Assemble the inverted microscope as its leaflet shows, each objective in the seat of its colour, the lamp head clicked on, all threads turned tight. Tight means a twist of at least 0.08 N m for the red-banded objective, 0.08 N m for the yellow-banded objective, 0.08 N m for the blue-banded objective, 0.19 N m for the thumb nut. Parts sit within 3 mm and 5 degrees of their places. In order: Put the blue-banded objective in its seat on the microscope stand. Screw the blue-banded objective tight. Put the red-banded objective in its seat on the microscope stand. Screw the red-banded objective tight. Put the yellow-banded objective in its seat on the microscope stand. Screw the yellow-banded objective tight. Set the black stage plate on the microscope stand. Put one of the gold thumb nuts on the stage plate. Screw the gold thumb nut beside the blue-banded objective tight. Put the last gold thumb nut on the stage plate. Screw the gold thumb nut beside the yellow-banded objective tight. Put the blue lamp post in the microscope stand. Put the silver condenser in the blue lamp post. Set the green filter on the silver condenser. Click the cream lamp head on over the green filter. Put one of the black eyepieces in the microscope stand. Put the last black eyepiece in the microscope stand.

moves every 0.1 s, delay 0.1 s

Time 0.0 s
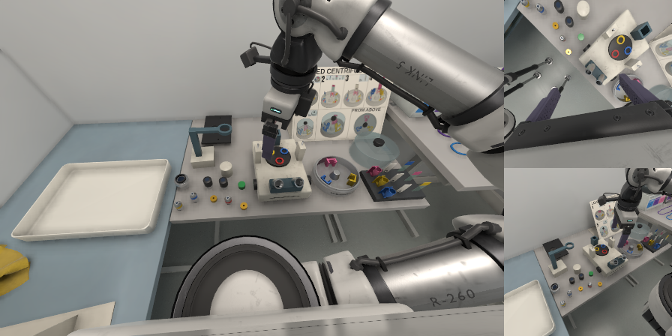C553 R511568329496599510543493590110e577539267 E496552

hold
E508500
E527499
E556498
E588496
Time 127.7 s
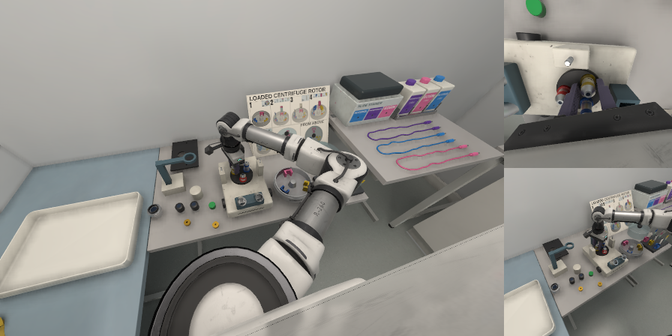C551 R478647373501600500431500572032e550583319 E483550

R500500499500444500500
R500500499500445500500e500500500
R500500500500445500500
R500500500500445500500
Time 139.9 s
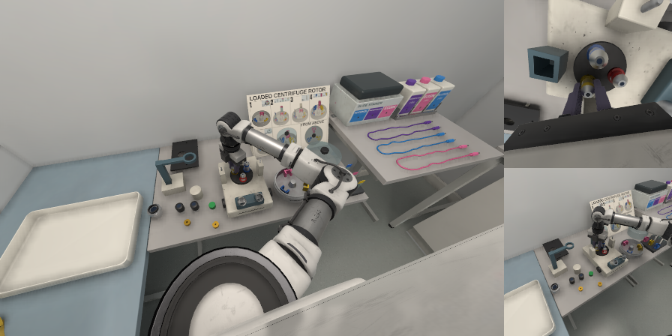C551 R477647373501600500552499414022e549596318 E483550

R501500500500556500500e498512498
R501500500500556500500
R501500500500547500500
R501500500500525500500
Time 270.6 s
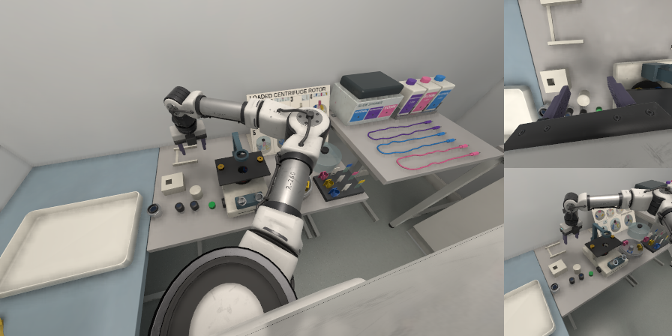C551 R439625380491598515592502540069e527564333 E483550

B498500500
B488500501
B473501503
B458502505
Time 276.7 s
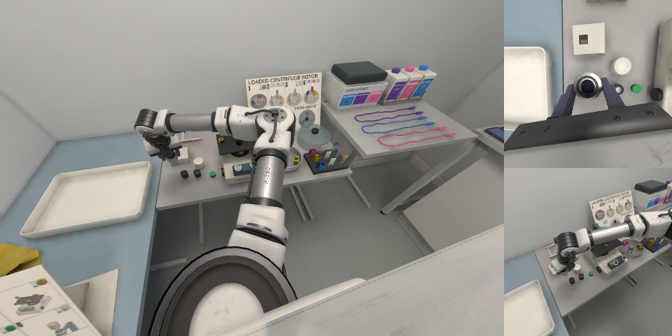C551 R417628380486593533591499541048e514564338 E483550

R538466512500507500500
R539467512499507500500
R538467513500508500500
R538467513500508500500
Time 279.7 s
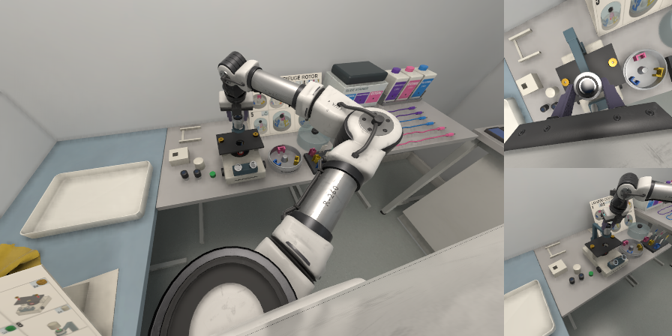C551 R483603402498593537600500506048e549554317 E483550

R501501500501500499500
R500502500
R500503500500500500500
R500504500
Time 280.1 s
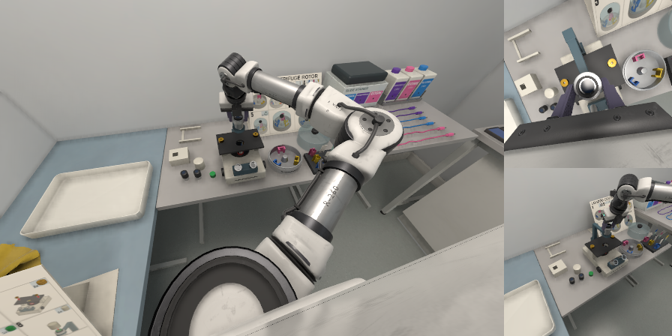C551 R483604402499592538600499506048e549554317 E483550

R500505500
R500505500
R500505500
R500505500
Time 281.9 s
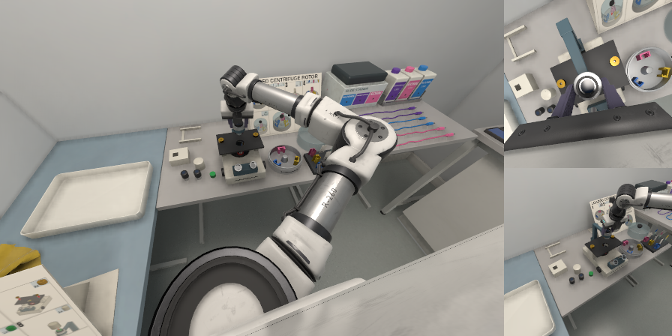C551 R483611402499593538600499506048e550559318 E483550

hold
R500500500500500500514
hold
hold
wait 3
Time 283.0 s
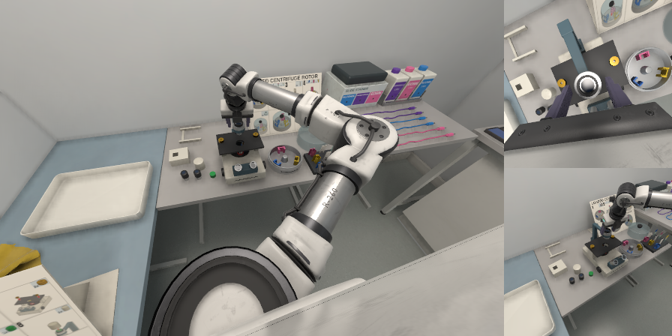C551 R483610402498592538600499506062e550558317 E483550

R492481479
R482486470
R474497464499501500500
R471512465498501500500
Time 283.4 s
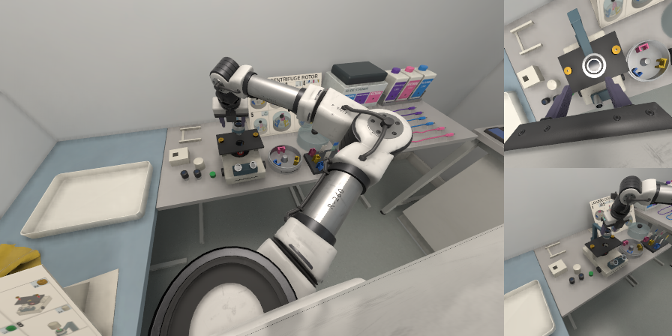C551 R476603389499593538600499505062e551553315 E483550

R471526471
R474536479
R476541484499501500500
R479544488498501500500
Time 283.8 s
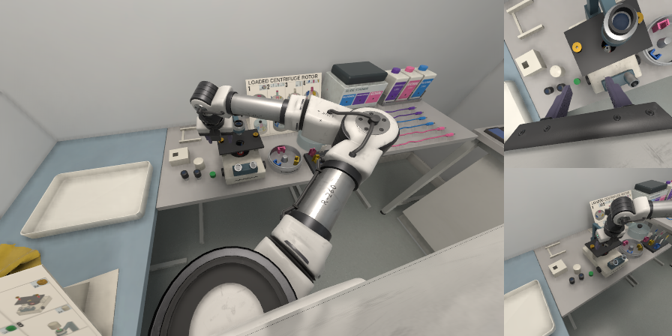C551 R464617379499593537600499504062e547556320 E483550

R479545491
R480546493499500500500
R481546495
R482547498499501501500
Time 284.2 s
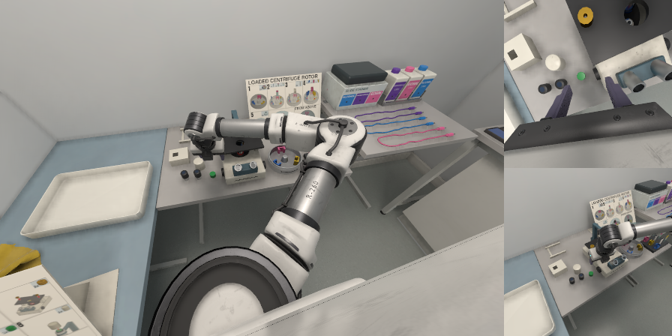C551 R456635376499594535600499504062e542563325 E483550

R485545502
R490539505
R494532507
R497523506
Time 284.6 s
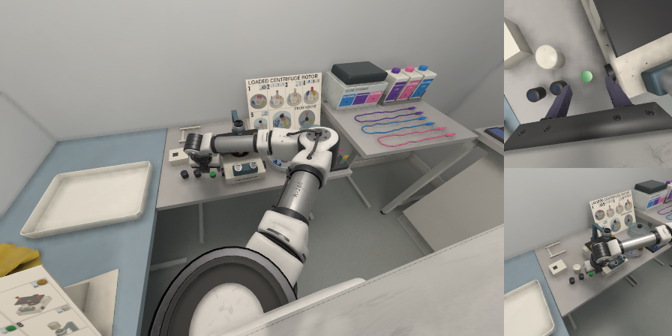C551 R451655377499594534600500503062e535576330 E483550

R499514505
hold
R500501501
hold
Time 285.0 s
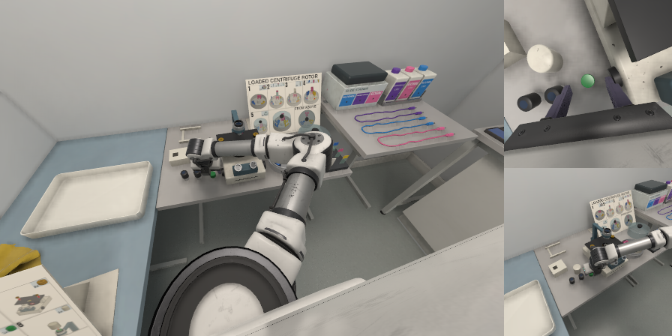C551 R450658378499594534600500503062e534578331 E483550

R500500500499500500500
hold
hold
R499505500500500500476
R499510502500499499500
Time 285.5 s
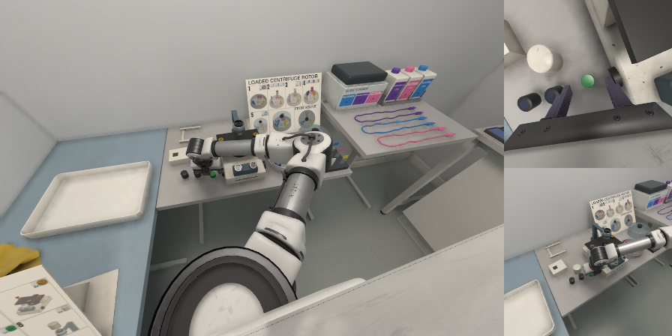C551 R450659379499594534600500503062e534579331 E483550

R500512503
R500511504
R500509503
R500506502
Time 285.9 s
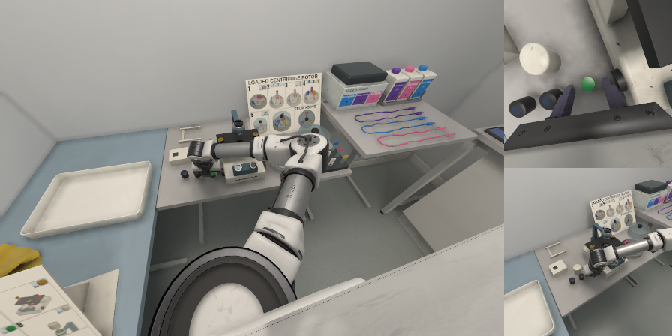C551 R450663380500594533600499504044e532581332 E483550

hold
hold
hold
R500500500500500500462
hold
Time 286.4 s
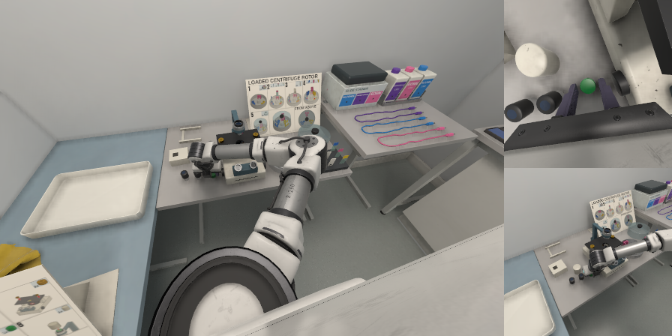C551 R450665380500594534600499504038e532582332 E483550

hold
hold
hold
hold
R500495500
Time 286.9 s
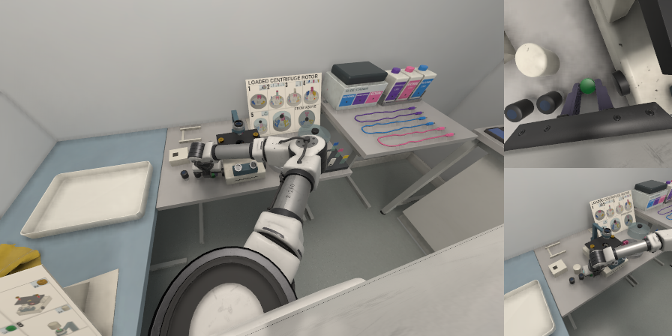C551 R450665380500594533600499504026e532582332 E483550

R500486500
R500472501
R500457502
R500448505
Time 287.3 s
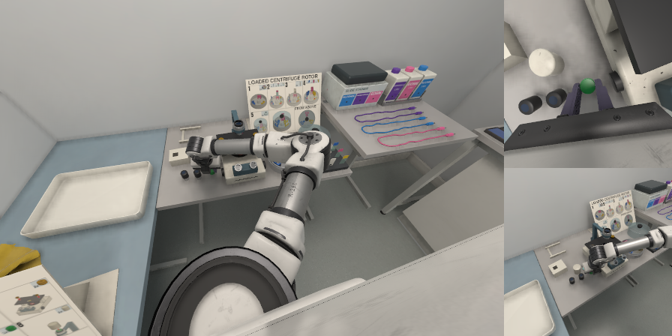C551 R450656380500594534600499504026e533578331 E483550

R500446510
R501447514500499500500
R505448515501499501500
R510449514
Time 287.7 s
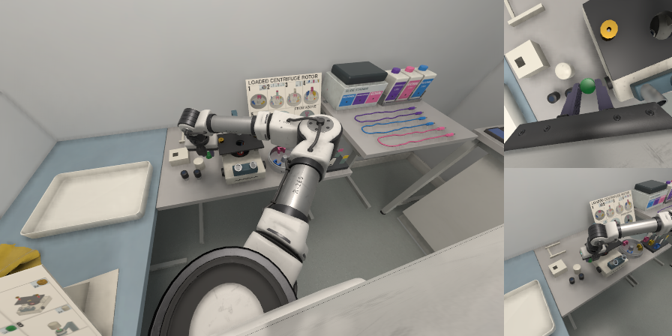C551 R451630386499594534600500505026e535564330 E483550

R514449513
R517450511
R521451510501499500500
R526454510
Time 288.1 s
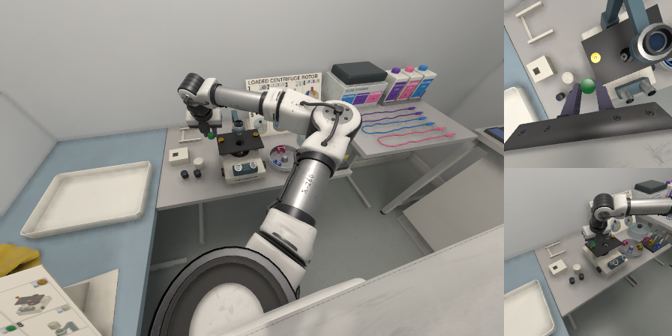C551 R457610390498594534600500505026e537556327 E483550

R533459513
R538471516
R543488521
R540503520
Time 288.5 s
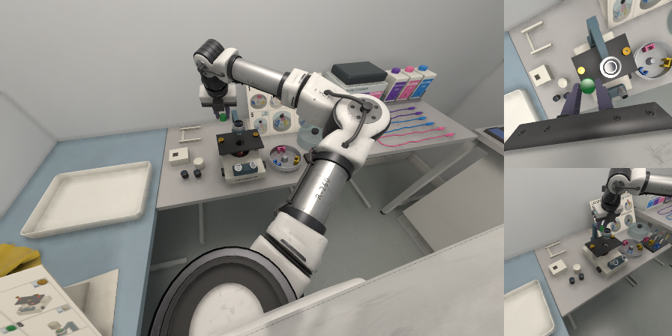C551 R472595397498594535600500506026e543550321 E483550

R529513515
R516514509501500500500
R506512503
R501507500
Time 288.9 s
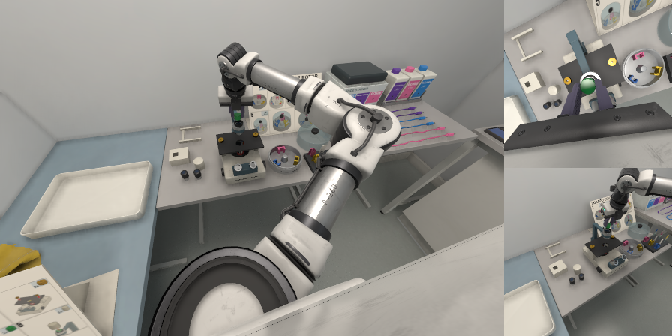C551 R483601402498594535600500506026e548554318 E483550

R500503500
hold
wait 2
R500501500
R500503500
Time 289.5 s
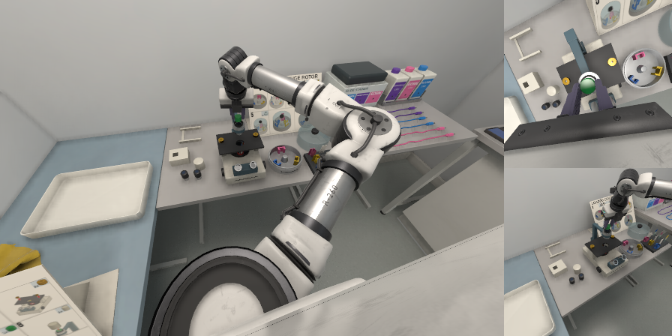C551 R483601402498594535600500506026e549554318 E483550

R500505501
R500505501
R500505500
R500505500
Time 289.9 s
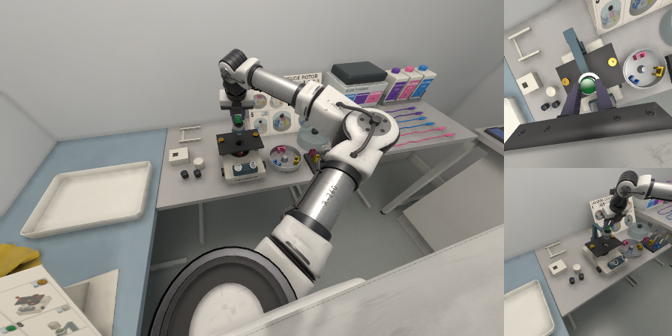C551 R483603402498594535600500506026e549555318 E483550

R500505500
R500504500
R500504500
R500504501
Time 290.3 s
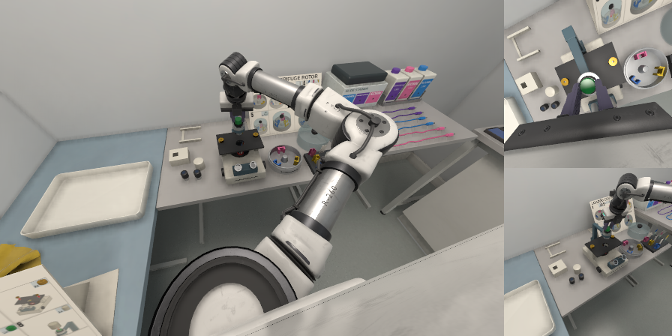C551 R483605402498594535600500506026e549556318 E483550

R500503501
R500503500
R500502500
hold
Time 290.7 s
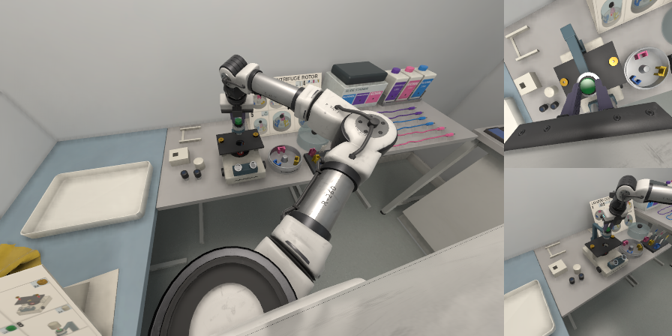C551 R483606402498594535600500506026e549556318 E483550

hold
R500502501500500499540
R500502501500500499540
R500502501500500500540
R500502501500500501540
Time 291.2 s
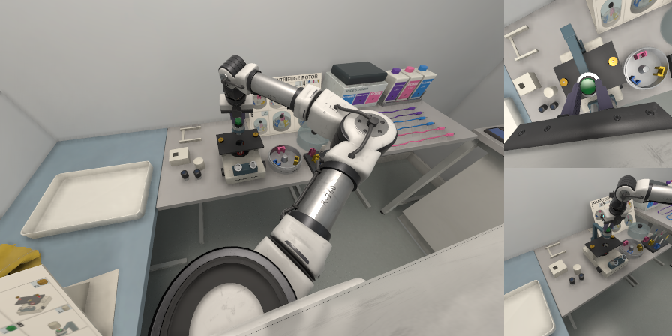C551 R483606402499594535600499506026e549556319 E483550

R500501500500500500532
R500499500
hold
hold
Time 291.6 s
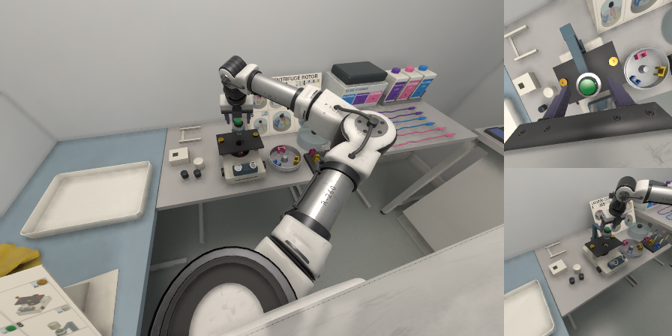C551 R483607403499594535600499506068e549556318 E483550

R500497499
R500491496
R495485490500499500500
R487481482
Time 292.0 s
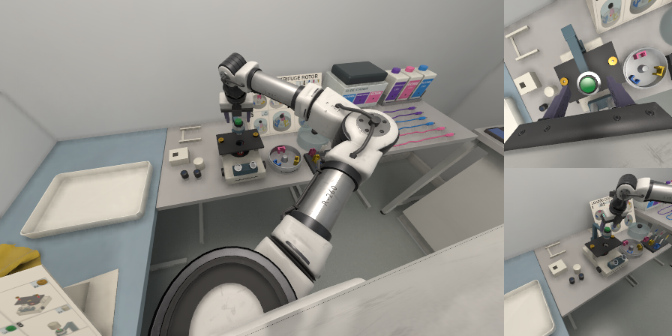C551 R483604401499594535600499506068e549555318 E483550

R476484476500498500500
R466492474500498500500e492494505
R461505476499498500500
R459517481499497500500
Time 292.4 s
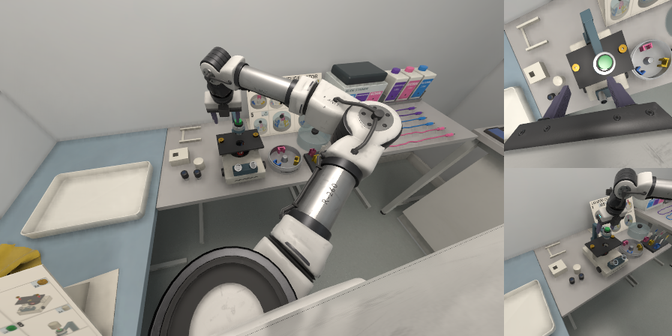C551 R469600390497594535600500509068e546552319 E483550

R461527487500497500500
R464534492500497501500
R468538496500497501500
R470540498500497501500
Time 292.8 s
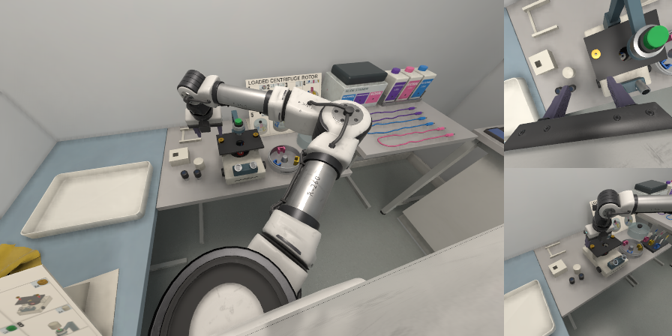C551 R453614386495594535599500514068e538557326 E483550

R471541500500497500500
R473542502501497500500
R475543504
R476544505500498501500
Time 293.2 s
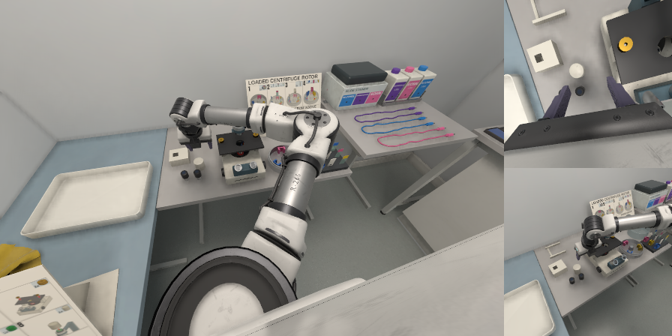C551 R441632387494593535598500517068e529566333 E483550

R479541506500497501500
R484536506
R489528506501499500500
R494520505
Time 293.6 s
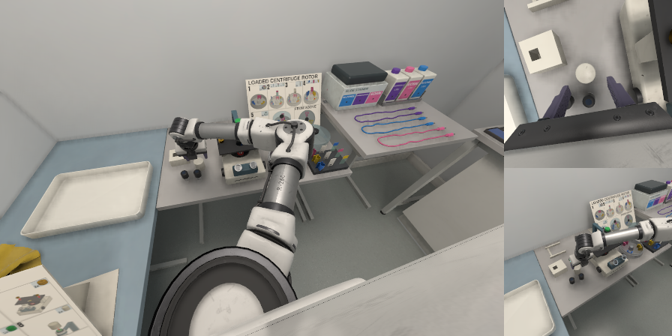C551 R434648389493593535598500520068e521575336 E483550

R498511503
R499504501500499500500
hold
hold
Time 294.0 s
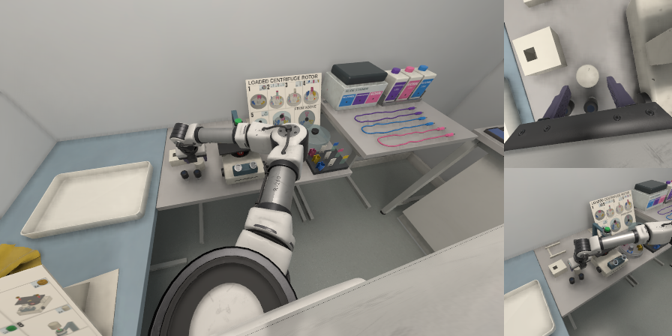C551 R433651390493593535598500521068e520576337 E483550

R500505502
R499511504
R499517505
R499519506
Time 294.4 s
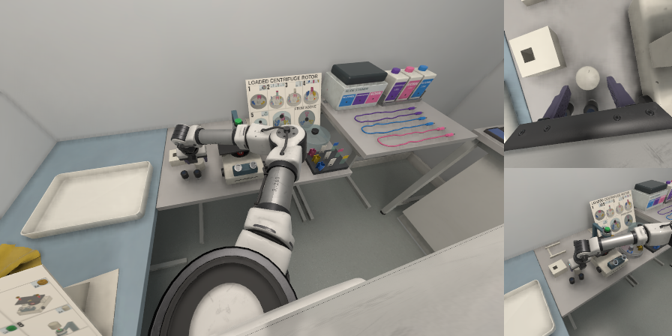C551 R433655391493593535598500521068e519579337 E483550

R499518506
R499514505
R499510504
R499506503
